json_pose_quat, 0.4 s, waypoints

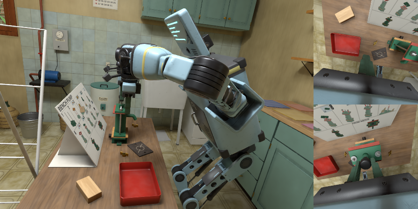R 521 -13 248, 0 0 -100, 0 -100 0, 30. L 494 218 261, 0 -1 -100, -1 -100 1, 0. Base. Camera 512 928 537, -18 -93 -32, -98 15 11
{"right": {"position": [0.521, -0.013, 0.248], "rotation": [0.001, -1.000, -0.001, -0.001], "gripper": 0.030}, "left": {"position": [0.494, 0.218, 0.261], "rotation": [0.004, 1.000, -0.005, -0.001], "gripper": 0.000}, "base": [0.000, 0.000, 0.000]}

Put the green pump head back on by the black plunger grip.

{"right": {"position": [0.520, -0.013, 0.247], "gripper": 0.050}, "left": {"position": [0.494, 0.202, 0.243], "gripper": 0.028}}
